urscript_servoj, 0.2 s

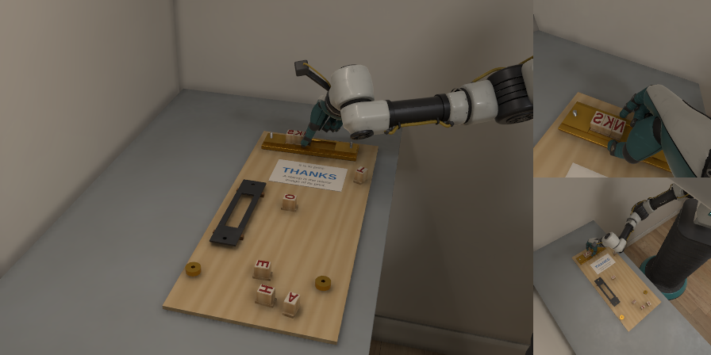R joints 3 45 84 1 -86 127, 384 -644 44, 37 -21 -90, -50 -87 0, 25, tips 15 19 125, 15 74 125, 6 43 73, -10 41 64, -22 40 57. Torso joints 369. Base. Camera 785 439 654, -23 -81 -53, -96 27 1
servoj([0.0589, 0.7801, 1.4707, 0.0113, -1.5017, 2.2188])
rq_move(189)
set_thumb([0.015, 0.019, 0.125])
set_index([0.015, 0.074, 0.125])
set_middle([0.006, 0.043, 0.073])
set_ring([-0.010, 0.041, 0.064])
set_little([-0.022, 0.040, 0.057])
set_torso([0.369])
set_base([0.000, 0.000, 0.0000])

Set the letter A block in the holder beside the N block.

servoj([0.0320, 0.8247, 1.5431, 0.0575, -1.5308, 2.2116])
rq_move(190)
set_middle([0.006, 0.044, 0.074])
set_ring([-0.010, 0.041, 0.066])
set_little([-0.022, 0.040, 0.059])
set_base([0.000, 0.000, 0.0001])
